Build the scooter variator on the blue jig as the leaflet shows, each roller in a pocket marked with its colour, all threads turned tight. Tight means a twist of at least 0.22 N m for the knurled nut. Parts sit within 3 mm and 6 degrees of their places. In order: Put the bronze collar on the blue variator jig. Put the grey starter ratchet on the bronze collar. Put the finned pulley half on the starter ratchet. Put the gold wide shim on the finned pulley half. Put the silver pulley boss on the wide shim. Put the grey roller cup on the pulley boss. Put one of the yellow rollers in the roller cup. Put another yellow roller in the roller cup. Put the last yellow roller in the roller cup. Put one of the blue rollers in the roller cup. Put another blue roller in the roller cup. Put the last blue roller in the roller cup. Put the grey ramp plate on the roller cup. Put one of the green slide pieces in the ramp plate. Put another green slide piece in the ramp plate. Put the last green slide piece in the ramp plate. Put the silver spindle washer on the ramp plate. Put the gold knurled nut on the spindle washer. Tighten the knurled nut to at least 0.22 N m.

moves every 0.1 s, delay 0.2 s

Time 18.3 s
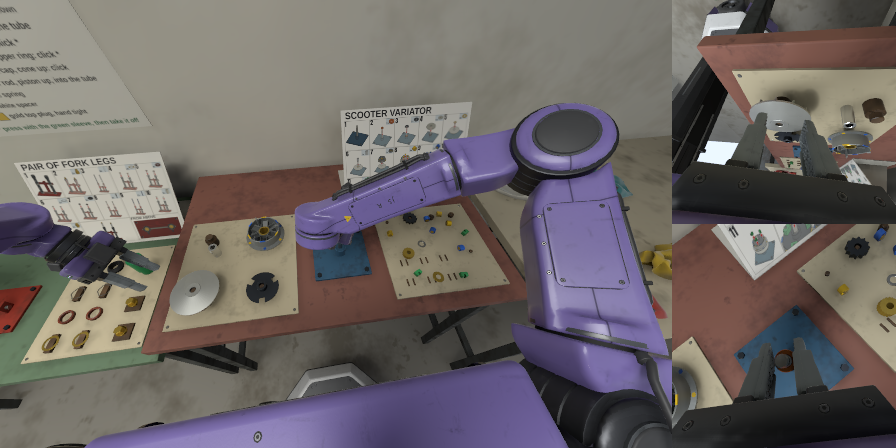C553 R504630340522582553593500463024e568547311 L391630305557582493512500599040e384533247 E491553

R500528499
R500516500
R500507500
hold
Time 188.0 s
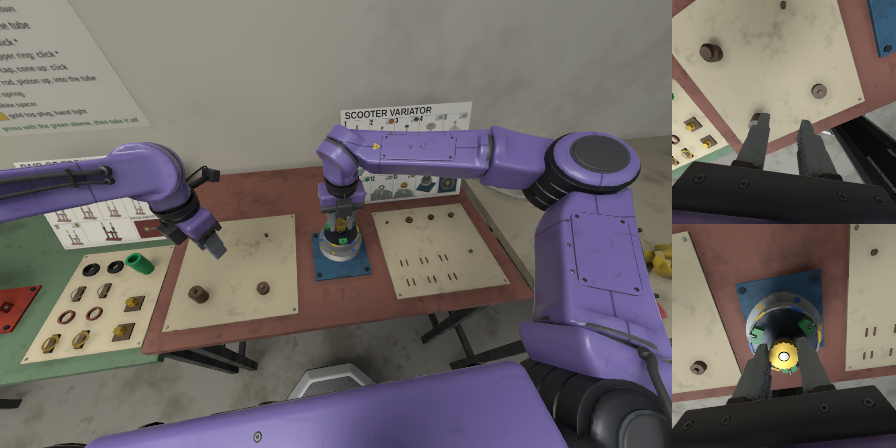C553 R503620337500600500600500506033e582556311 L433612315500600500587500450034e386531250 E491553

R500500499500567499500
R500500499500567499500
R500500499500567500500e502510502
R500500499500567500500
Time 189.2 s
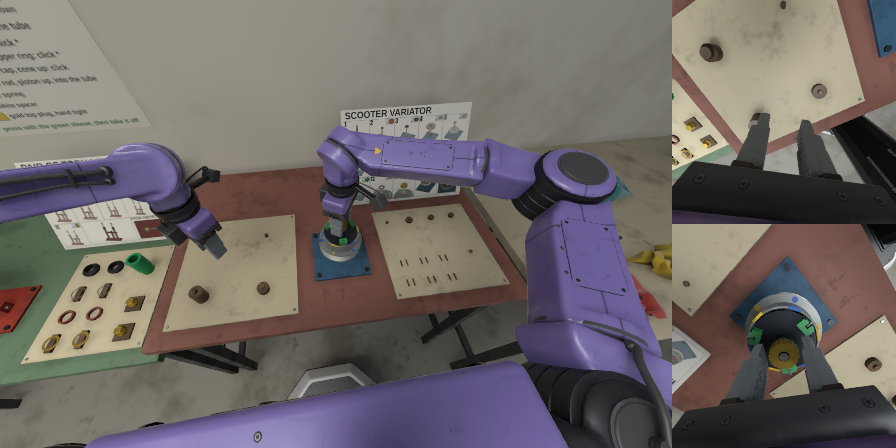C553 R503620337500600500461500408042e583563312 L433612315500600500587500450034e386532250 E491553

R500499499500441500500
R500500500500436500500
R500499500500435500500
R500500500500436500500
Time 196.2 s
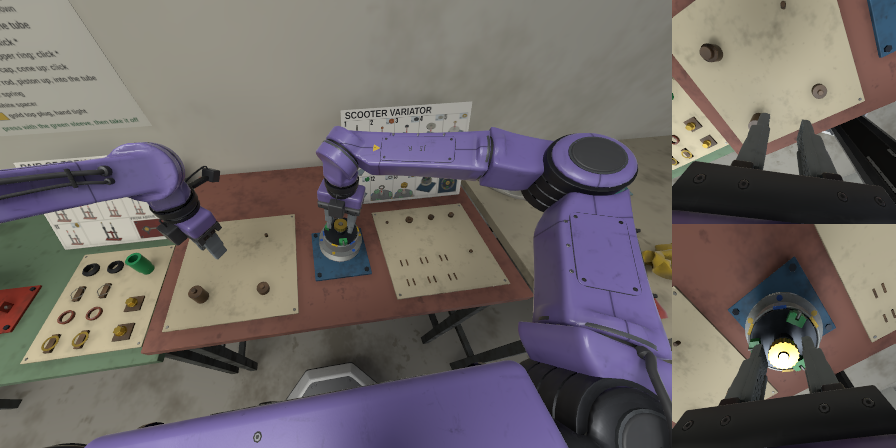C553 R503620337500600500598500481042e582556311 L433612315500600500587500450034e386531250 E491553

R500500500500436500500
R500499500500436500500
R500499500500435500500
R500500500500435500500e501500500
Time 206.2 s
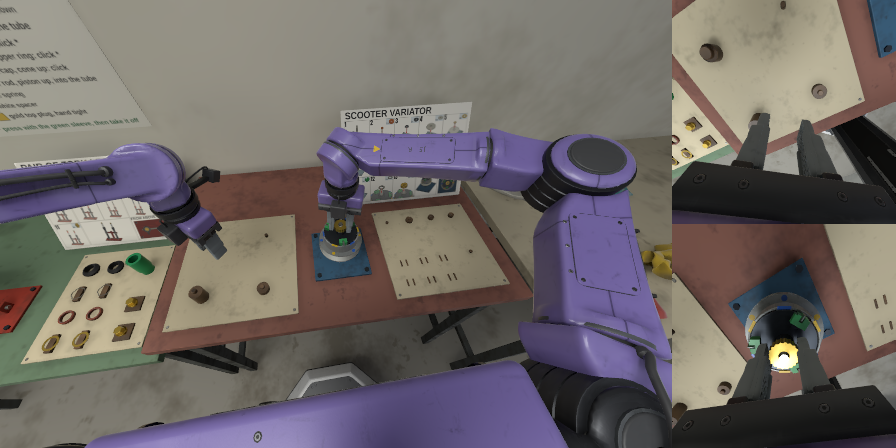C553 R503621337500600500596500473032e582557311 L433612315500600500587500450034e386532250 E491553

R500500500500565499500
R500500500500564499500
R500500500500564499500
R500500500500565500500e502513502
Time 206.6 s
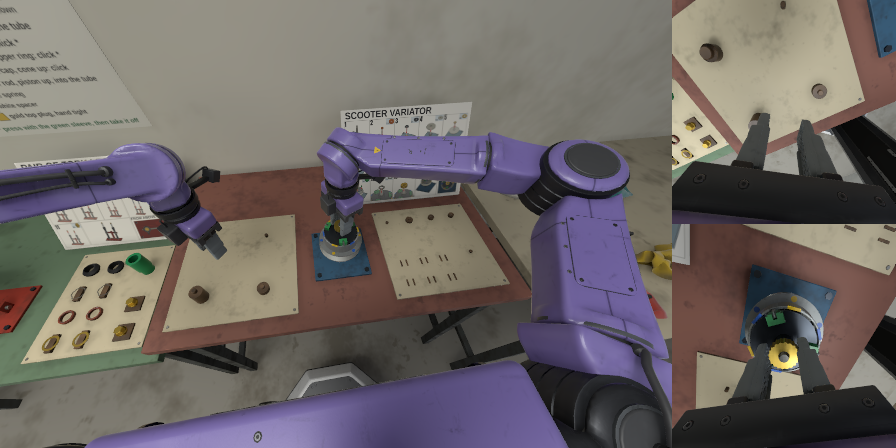C553 R503621337500600500548500412032e583559311 L433612315500600500587500450034e386532250 E491553

R500500499500561500500
R500500499500543500500
R500500500500522500500
hold
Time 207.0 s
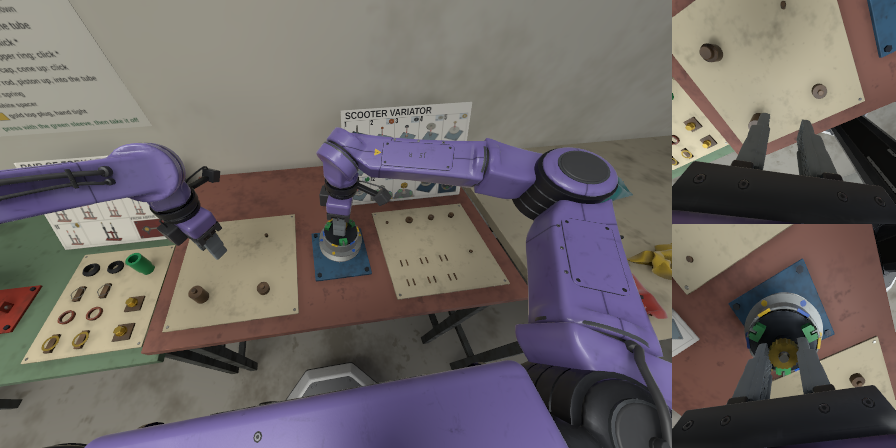C553 R503621337500600500475500403032e583562312 L433612314500600500587500450034e386531250 E491553

hold
hold
R500500500500500500510
hold
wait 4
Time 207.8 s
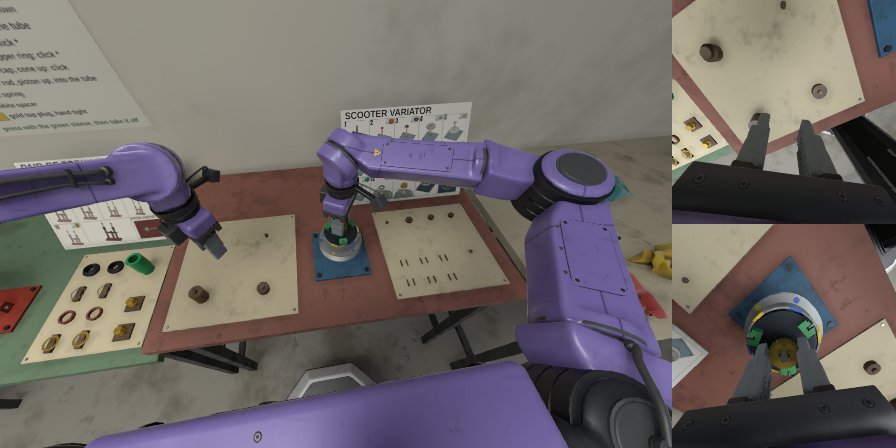C553 R503621337500600500464500407032e583563312 L433612315500600500587500450034e386531250 E491553

R500500499500496500500
R500500499500478500500
R500500499500456500500
R500500500500441500500
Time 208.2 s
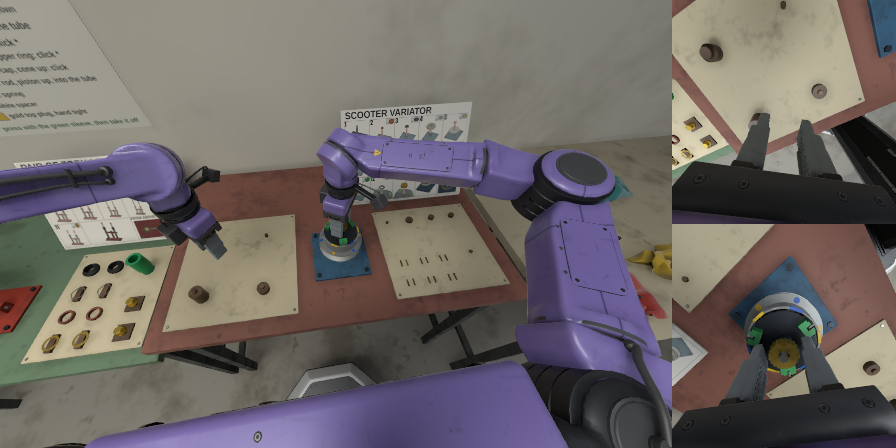C553 R503621337500600500466500406042e583563312 L433612315500600500587500450034e386531250 E491553

R500499500500435500500
R500499500500435500500
R500499500500434500500
R500500500500434500500
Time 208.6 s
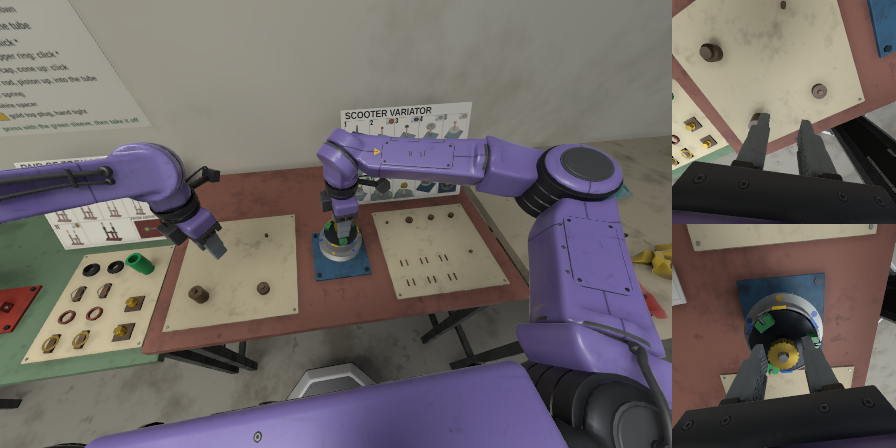C553 R503621337500600500534500406042e583561312 L433612315500600500587500450034e386531250 E491553

R500500500500434500500
R501500500500435500500
R501500500500435500500
R500499500500435500500
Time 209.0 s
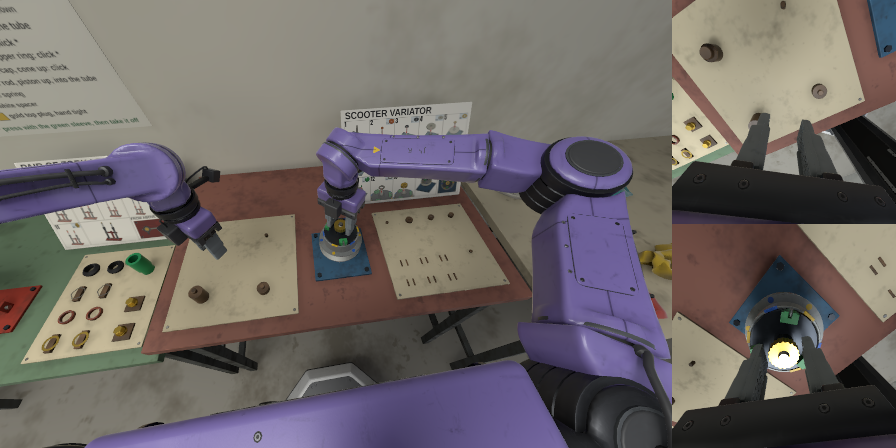C553 R503621337500600500591500459042e582558311 L433612315500600500587500450034e386531250 E491553

R500500500499434500500
R500499500500434500500
R500500500500434500500
R500500500500435500500
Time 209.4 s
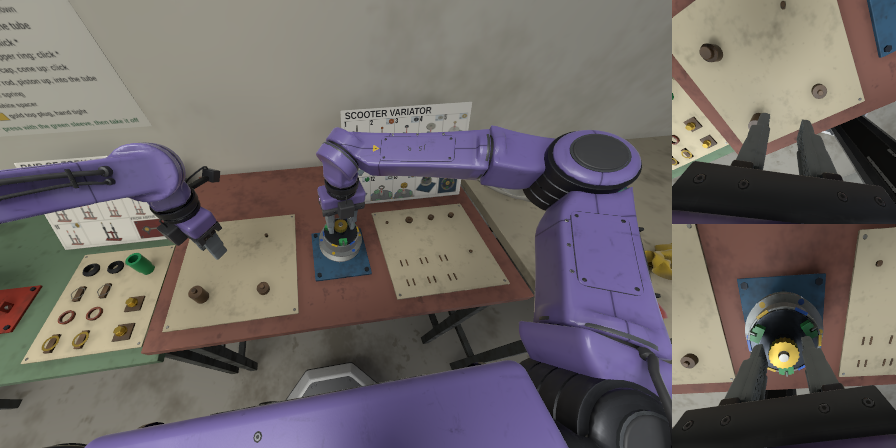C553 R503621337500600500593500536042e582555311 L433612315500600500587500450034e386531250 E491553

R500500500500435500500
R500500500500435500500
R500500500500434500500
R500499500499434500500
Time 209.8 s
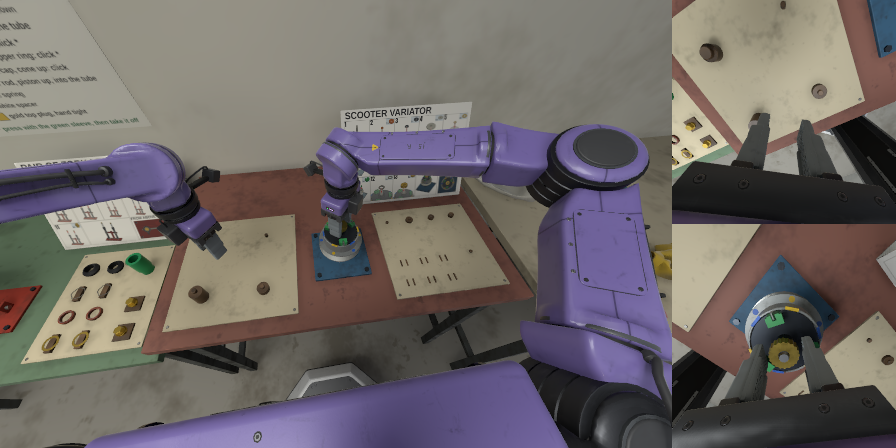C553 R503621337500600500540500592042e581553310 L433612315500600500587500450034e386531250 E491553

R500499500499434500500
R500500500500435500500
R500500500500435500500
R500500500500435500500
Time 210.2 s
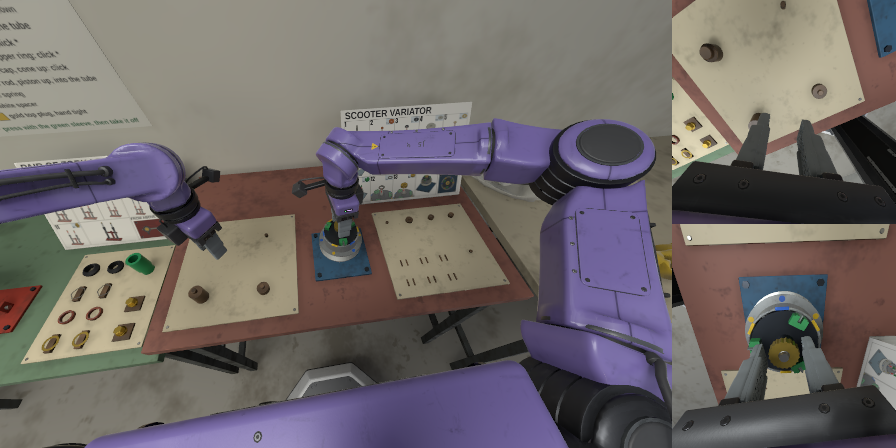C553 R503621337500600500462500592042e581551310 L433612315500600500587500450034e386531250 E491553

R500499500500438500500
R500500500500456500500
hold
hold
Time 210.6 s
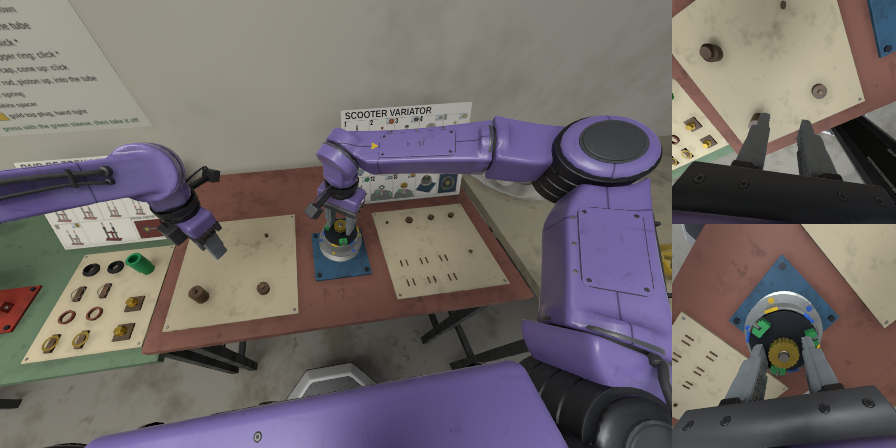C553 R503621337500600501408500540042e580549309 L433612315500600500587500450034e386531250 E491553

R500499500500499500460
R500499500500500500460
R500499500500500500467
hold
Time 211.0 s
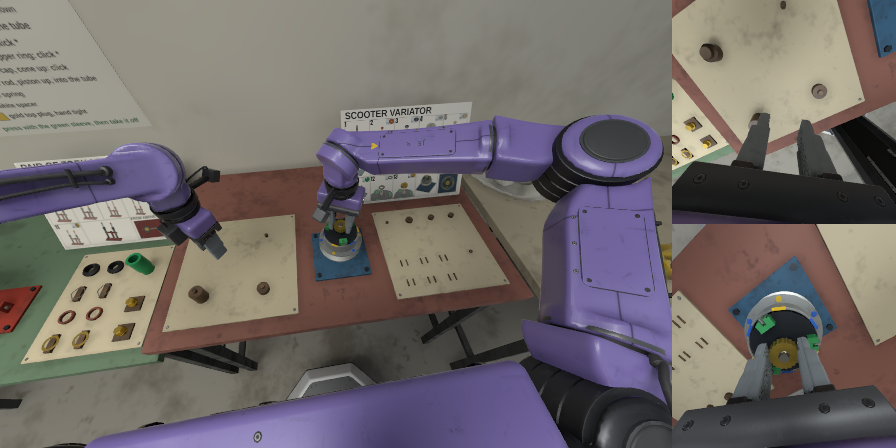C553 R503621337500600501404500529033e580549309 L433612315500600500587500450034e386531250 E491553

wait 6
R500498500500522500500
R500498500500544500500
R500498500500561500500e502506502
R500498500500564500500
R500498500500564500500
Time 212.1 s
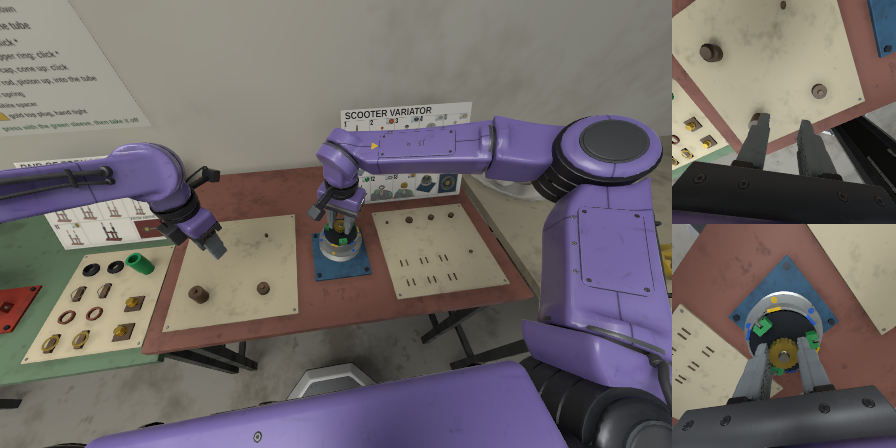C553 R503621337500600500413500549032e580549309 L433612314500600500587500450034e386531250 E491553

R500499500500565500500
R500499500500565500500
R500498500500565500500
R500498500500564500500
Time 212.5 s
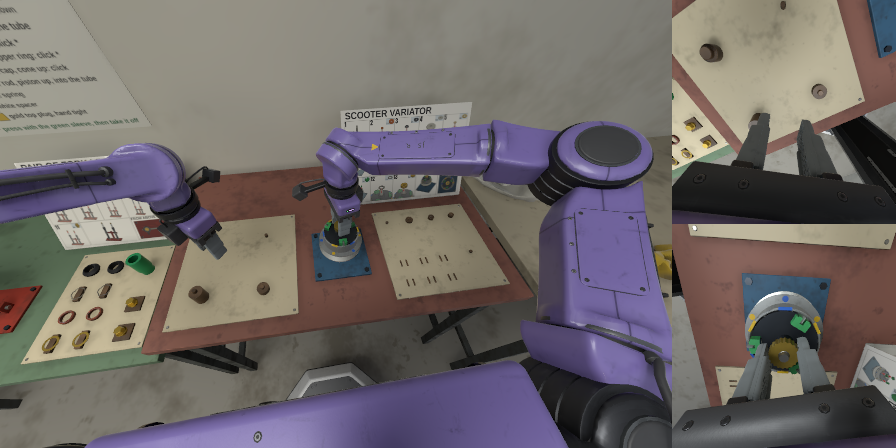C553 R503621337500600500472500596032e581552310 L433612314500600500587500450034e386532250 E491553

R500498500500564500500
R500498500500565500500
R500498500500565499500
R500498500500565499500
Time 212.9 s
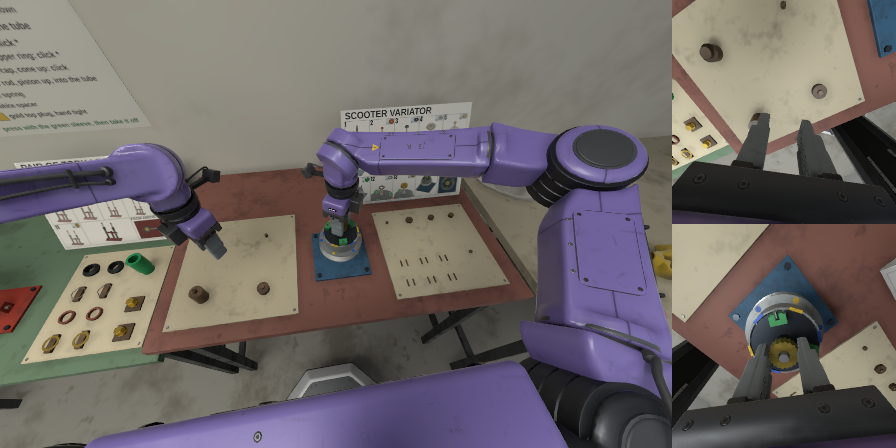C553 R503621337500600500548500588032e581553310 L433612314500600500587500450034e386532250 E491553

R500498500500565499500
R500498500501565500500
R500498500501563500500
R501498500501551500500
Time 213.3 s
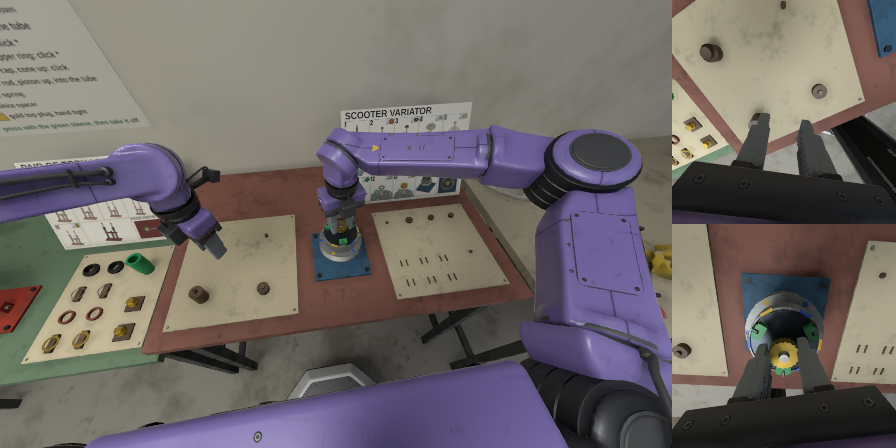C553 R503621337500600499596500528032e582555310 L433612314500600500587500450034e386532250 E491553

R501498500500537500500
R500500500500484500500
hold
R500500499
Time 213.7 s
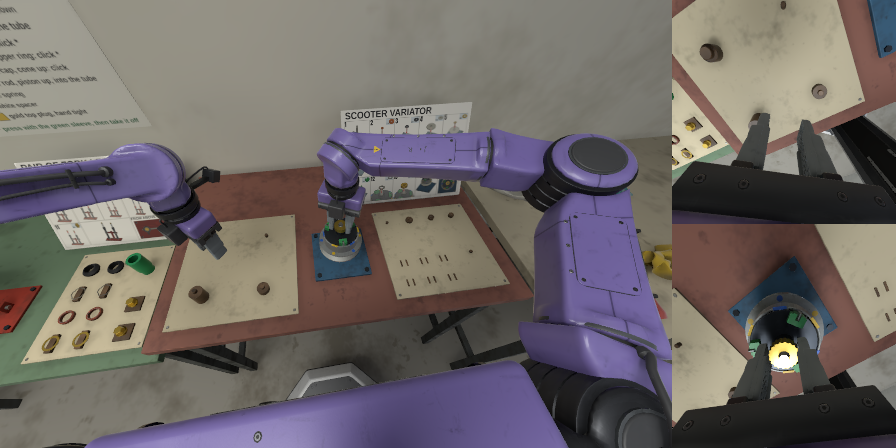C553 R503621337500600500594500466032e583556311 L433612314500600500587500450034e386531250 E491553

hold
hold
R500500499500506500500
R500500499500514500500
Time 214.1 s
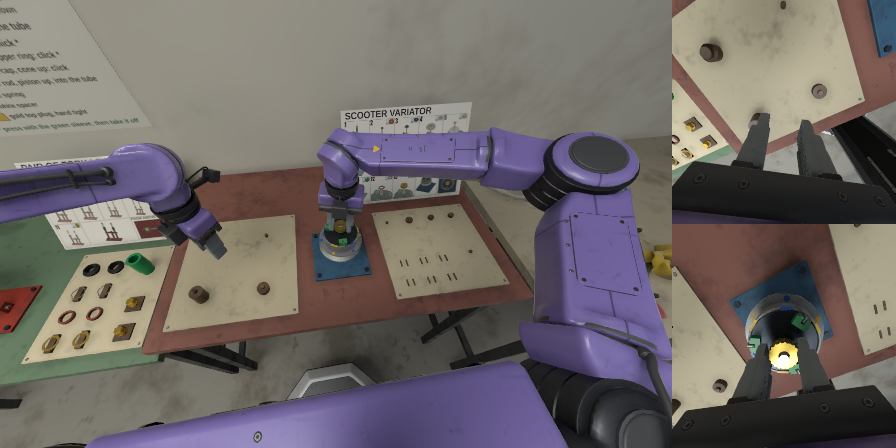C553 R503621337500600500599500488032e582556311 L433612315500600500587500450034e386532250 E491553

R500500499500521500500
R500500499500522500500
R500500499500516500500
hold
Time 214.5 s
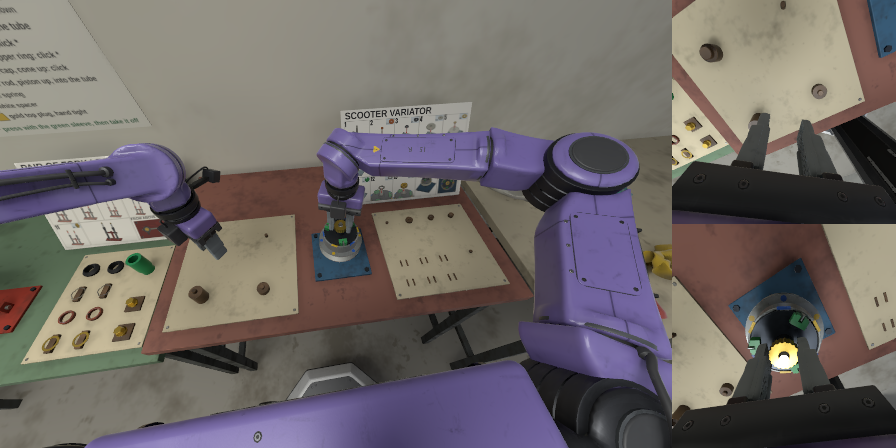C553 R503621337500600500597500476032e582556311 L433612314500600500587500450034e386532250 E491553

hold
hold
R500500500499501500510
hold
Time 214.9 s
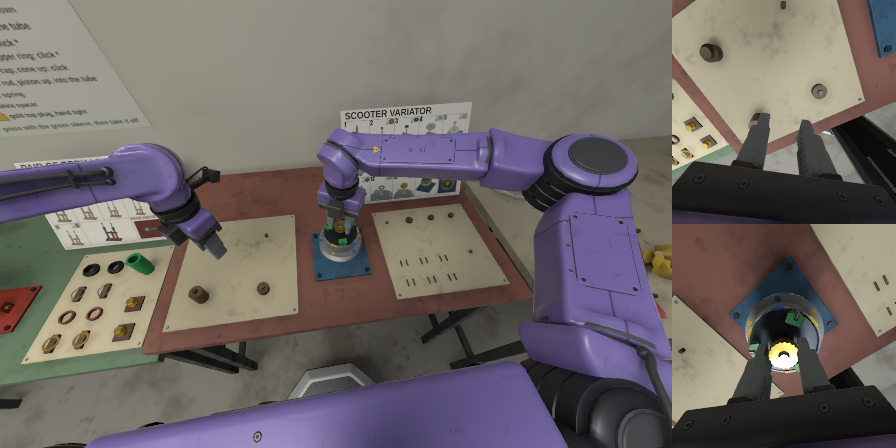C553 R503621337500600500593500464032e582556311 L433612314500600500587500450034e386532250 E491553

hold
hold
R500498500
R500490500
R502481499
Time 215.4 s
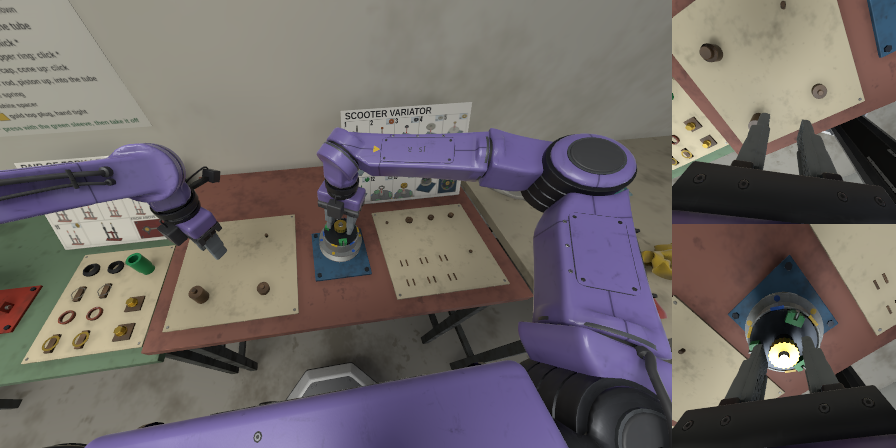C553 R503621337500600499593500463042e582556311 L433612315500600500587500450034e386532250 E491553

R510476499
R521477498
R538481496
R552484496
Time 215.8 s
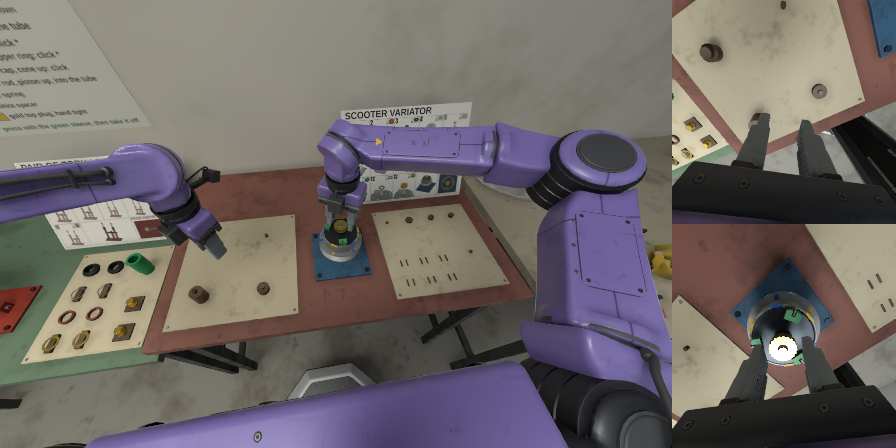C553 R504616337500600500593500463042e583554310 L433612315500600500587500450034e386532250 E491553

R561486495
R563487494
R560488494
R555490495500500499500
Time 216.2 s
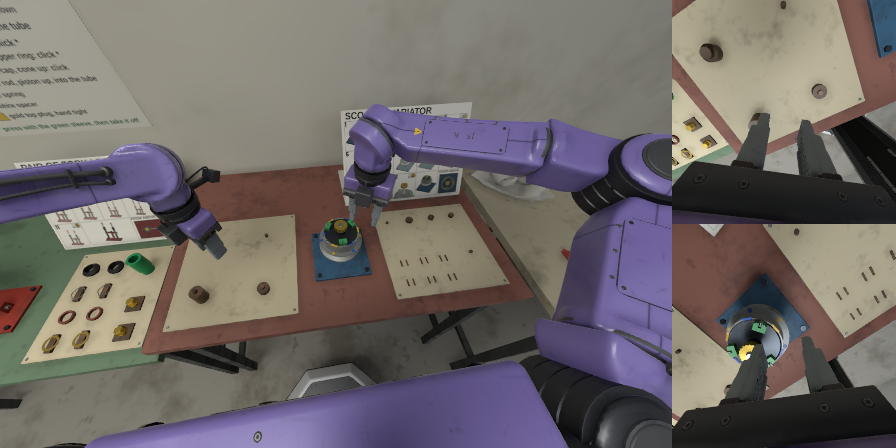C553 R519610335499600500593501463042e597552302 L433612315500600500587500450034e386532250 E491553

R546491496
R536493497
R525495498
R516497498
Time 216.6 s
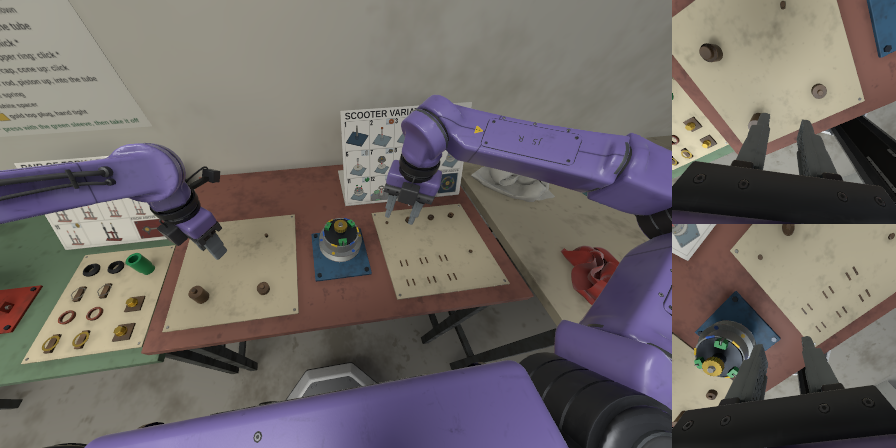C553 R539606334499600500593501463042e612554291 L433612315500600500587500450034e386532250 E491553

R509498499
hold
hold
hold
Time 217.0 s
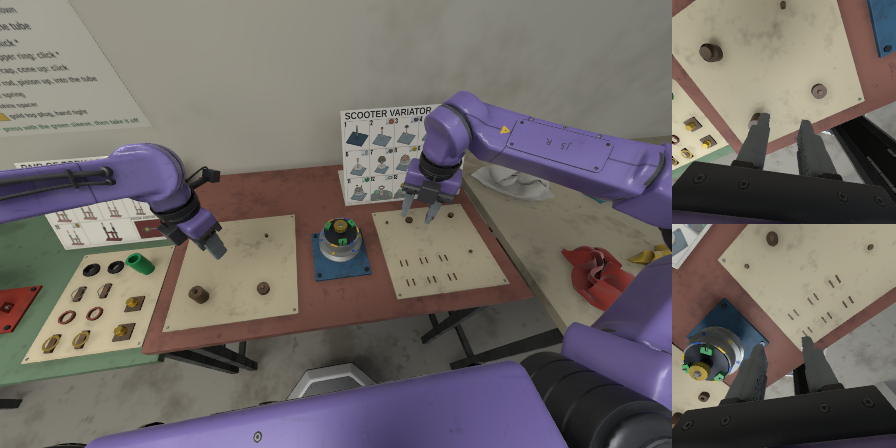C553 R546605333500600500593500463042e616555286 L433612315500600500587500450034e386532250 E491553

hold
hold
hold
R500501500
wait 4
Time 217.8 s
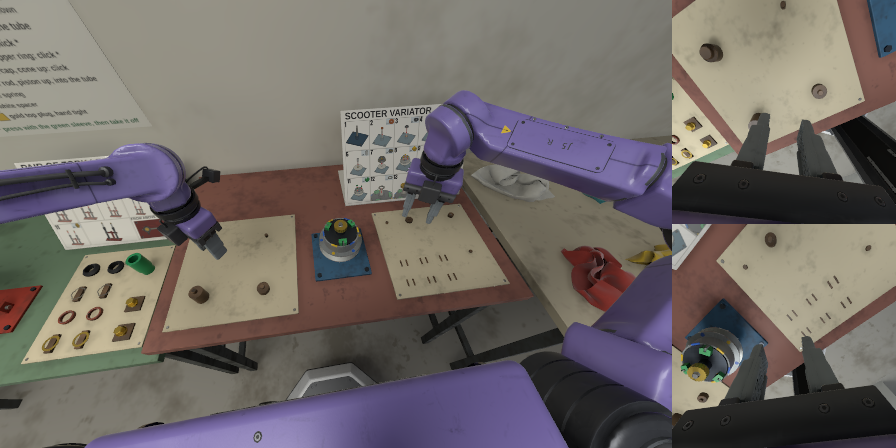C553 R546605333500600500593500463042e616555286 L433612315500600500587500450034e386532250 E491553

hold
hold
hold
hold
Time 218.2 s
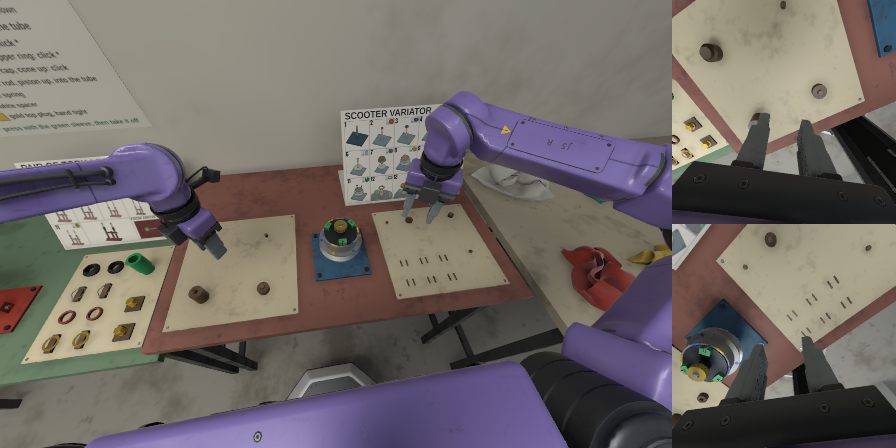C553 R546605333500600500593500463042e616555286 L433612315500600500587500450034e386532250 E491553

hold
hold
hold
hold
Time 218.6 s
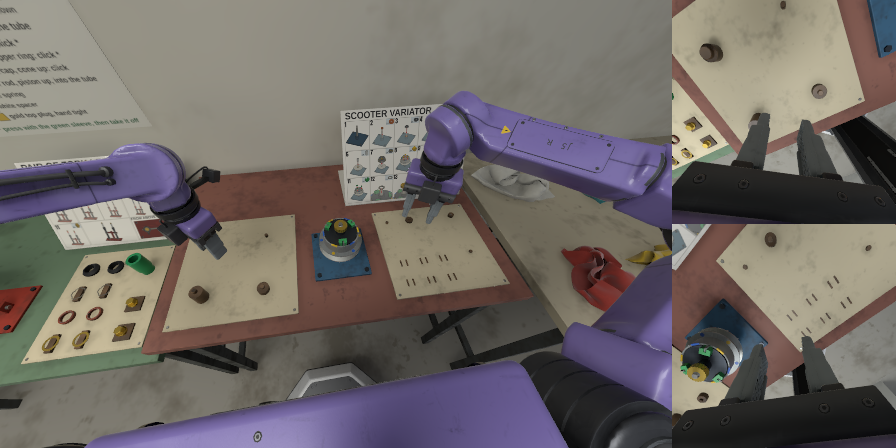C553 R546605333500600500593500463042e616555286 L433612315500600500587500450034e386532250 E491553

done
